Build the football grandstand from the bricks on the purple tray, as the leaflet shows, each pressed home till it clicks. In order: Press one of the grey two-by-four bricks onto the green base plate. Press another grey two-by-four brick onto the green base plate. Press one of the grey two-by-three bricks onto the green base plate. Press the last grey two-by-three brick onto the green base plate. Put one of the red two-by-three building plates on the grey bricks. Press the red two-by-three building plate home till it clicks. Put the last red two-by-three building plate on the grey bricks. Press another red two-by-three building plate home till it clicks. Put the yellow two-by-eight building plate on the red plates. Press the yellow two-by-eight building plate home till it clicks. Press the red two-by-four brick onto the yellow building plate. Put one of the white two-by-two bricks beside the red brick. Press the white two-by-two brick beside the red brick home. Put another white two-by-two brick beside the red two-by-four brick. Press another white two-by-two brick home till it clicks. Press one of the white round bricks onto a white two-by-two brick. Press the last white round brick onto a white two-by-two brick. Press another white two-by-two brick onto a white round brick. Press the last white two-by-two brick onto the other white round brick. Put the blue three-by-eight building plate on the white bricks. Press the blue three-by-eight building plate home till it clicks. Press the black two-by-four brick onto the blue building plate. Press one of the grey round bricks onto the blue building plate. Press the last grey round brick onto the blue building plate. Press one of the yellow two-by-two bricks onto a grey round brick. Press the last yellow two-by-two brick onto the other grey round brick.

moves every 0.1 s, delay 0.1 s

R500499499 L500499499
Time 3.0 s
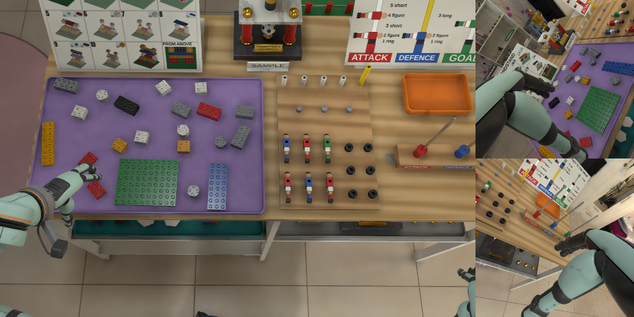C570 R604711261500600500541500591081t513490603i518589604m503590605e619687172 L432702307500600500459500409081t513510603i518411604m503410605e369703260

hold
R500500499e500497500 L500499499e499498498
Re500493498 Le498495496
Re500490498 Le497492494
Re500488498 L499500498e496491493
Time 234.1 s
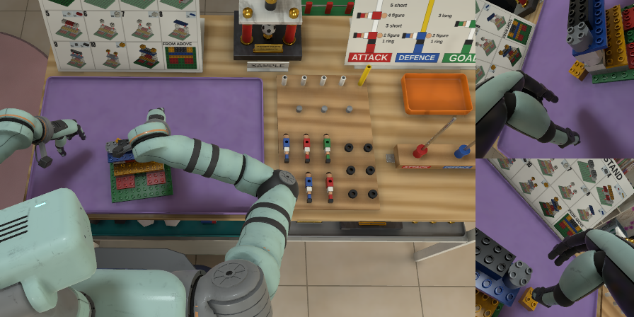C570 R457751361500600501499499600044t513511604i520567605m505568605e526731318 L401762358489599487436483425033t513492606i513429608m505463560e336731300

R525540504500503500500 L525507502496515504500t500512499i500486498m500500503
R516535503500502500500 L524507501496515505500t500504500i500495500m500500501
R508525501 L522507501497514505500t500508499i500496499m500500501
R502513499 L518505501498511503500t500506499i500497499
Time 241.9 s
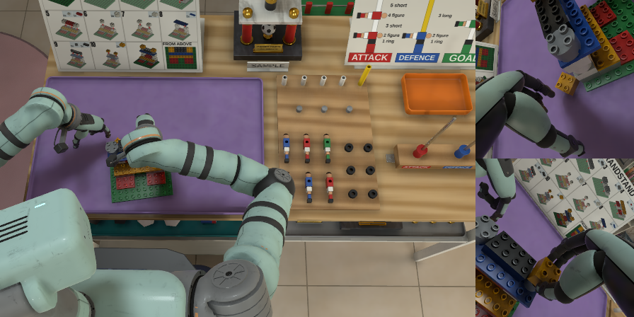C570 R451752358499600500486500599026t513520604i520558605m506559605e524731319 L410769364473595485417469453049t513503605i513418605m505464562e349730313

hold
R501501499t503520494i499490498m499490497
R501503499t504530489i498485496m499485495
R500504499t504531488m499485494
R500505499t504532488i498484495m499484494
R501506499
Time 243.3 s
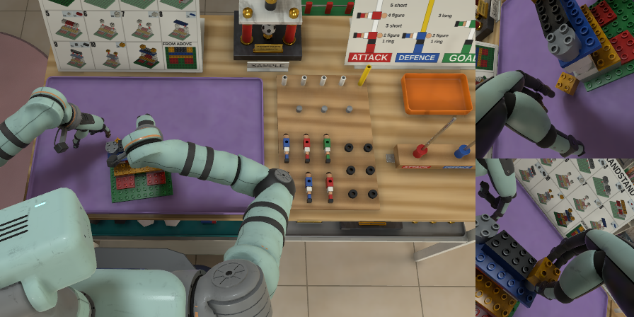C570 R451752358499600501486499599028t513519604i520559605m505559605e524731318 L410769364473595485417469453049t513503605i513418605m505464562e349730313

R500497499t500498500i500502500m500502500
Rt500494500i500506500m500505500
R501496499t500496500i500505500m500506500
R501494499i500503500m500503500
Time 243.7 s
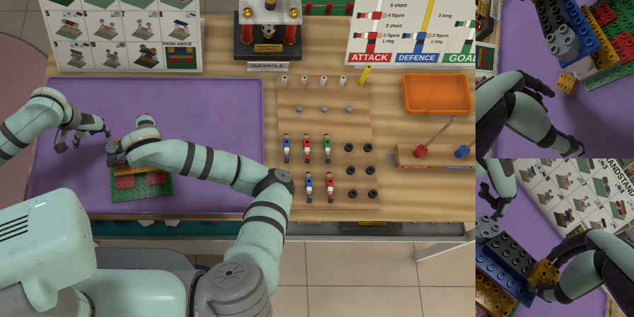C570 R451752358499600501486499599034t513516604i520562605m505562605e524731318 L410769364473595485417469453049t513503605i513418605m505464562e349730313

R500489499
R500486499
R500490499
hold
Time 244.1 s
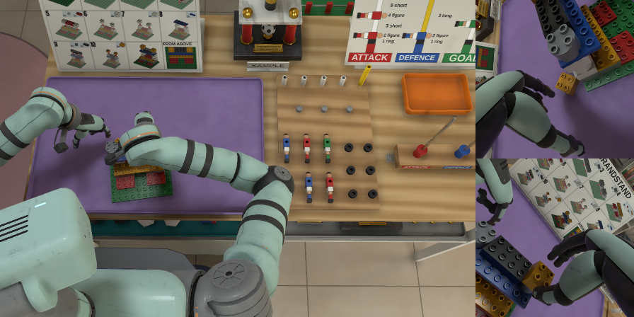C570 R451748358499600501486499599040t513513604i520565605m505565605e524729320 L410769364473595485417469453049t513503605i513418605m505464562e349730313

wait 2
Lm500500501
Lt500502500i502498500m500499510
Lt500505500i504495500m499491527
Lt500507499i505494499m499467539
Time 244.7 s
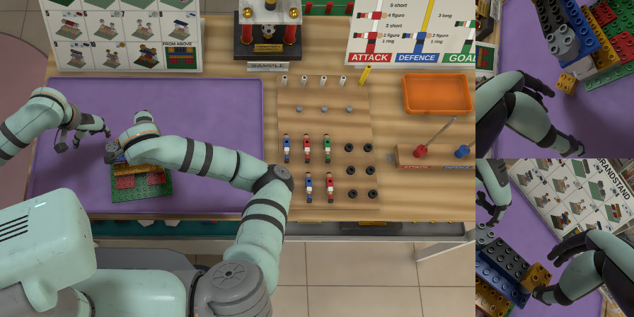C570 R451748358499600501486499599040t513513604i520565605m505565605e524729320 L410769364473595485417469453050t513503605i513418605m505464565e349730313

Li505495499m500450532
Lt500503499m501455516
Lm501478503
Lm501490499
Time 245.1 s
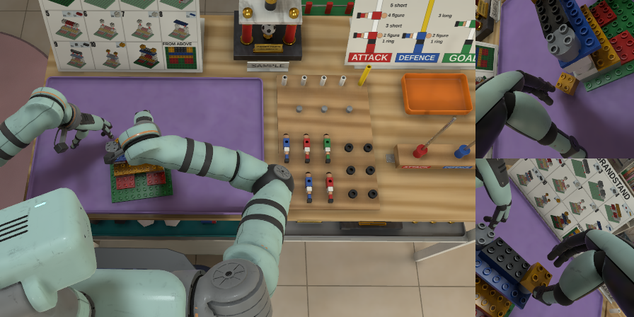C570 R451748358499600501486499599040t513513604i520565605m505565605e524729320 L410769364473595485417469453081t513510604i519411604m504420606e349730313

hold
R503497498 L501498499500499500500t500491501i500505501m500505500
R508493498 L503498499501497499500t500485501i500511501m500512500
R519493498500499500500 L507497499503495496500t500485501i500513501m500512500
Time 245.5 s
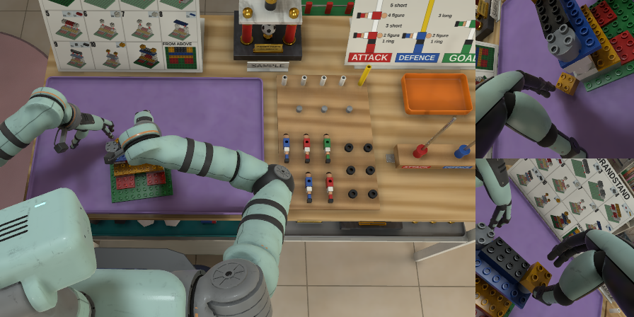C570 R451747358499600501486499599040t513513604i520565605m505565605e524729320 L410769364473595485417469453081t513509604i520412605m505412605e349730313

R532497497500497500500 L512496500504492494500t500488500i500512500m500512500
R543501496500497500500 L515495500505489492500t500495500i500511500m500511500
R549503496500497500500 L517495500507487491500t500494500i500505500m500505500
R549506497500496499500 L517496499507487492500i500504500m500505500
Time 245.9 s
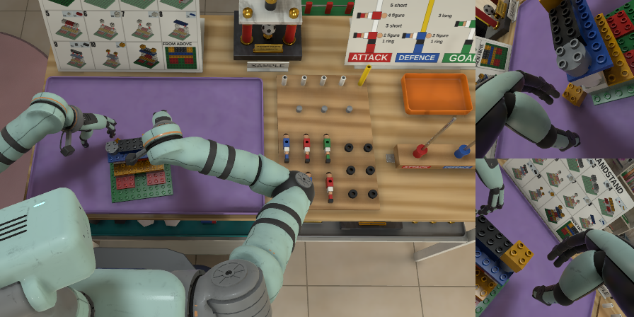C570 R464746357499600501483499599040t513513604i520565605m505565605e537728315 L415768364483598488422479442052t513493605i520428606m505428605e349733311

R549508497500496499500 L516497499507487492500t500497500i501500500m500501500e509517488
R549509496500497499500 L514500500507489493500t500492499i500503499m500504499
R549509496500497499500 L511504500506492495500t500499500i500500499m500501500
R547509497499496500500 L507507499504495497500t500493499i500504499m500504499
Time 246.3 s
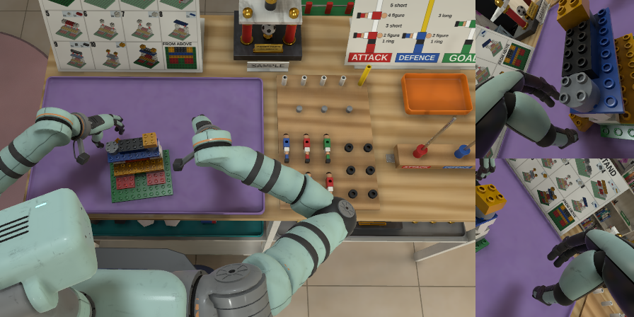C570 R487750356500600501478499597040t513513604i520565605m505565605e556726299 L423767365497600496433495426044t513488604i520431605m505432605e352740306

R543509497499497500500e525490465 L502510499t500503500i500501500m500500501
R535507498500498499500 L500509499
R523505498500498499500 Li500499501
R512502498 L499500499m500499500
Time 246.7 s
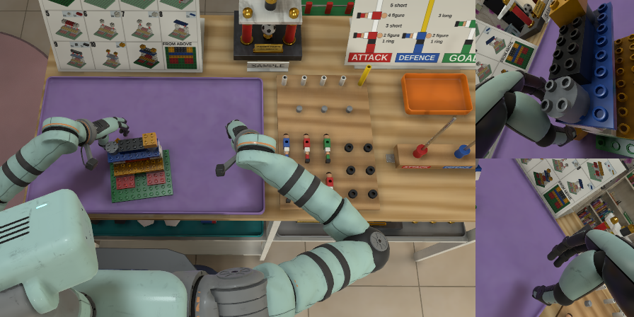C570 R506754355500600500473500596040t513513604i520565605m505565605e568721284 L425772365499600499436499423041t513487604i520433605m505433605e354743303

hold
hold
hold
hold
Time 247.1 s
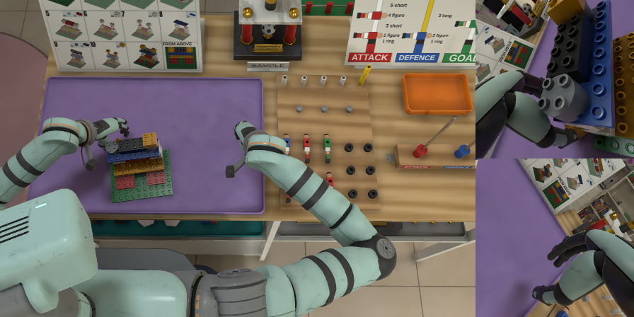C570 R509755354500600500472500596040t513513604i520565605m505565605e569719281 L425772365499600499436499423043t513488604i520433606m505433606e354743303

Lt500501501
R499499499
L499498499
hold
L499499499t500499500
hold
L499497499
L500492499
L498486499
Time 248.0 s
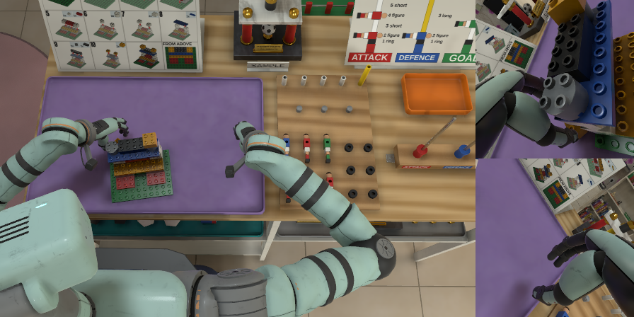C570 R509755354500600500472500596040t513513604i520565605m505565605e569720281 L424771365499600499436499423044t513489605i520433606m505432606e354743303

L489483498500498500500
L477483497500496500500
L463485495500495499500
L453487494500494499500
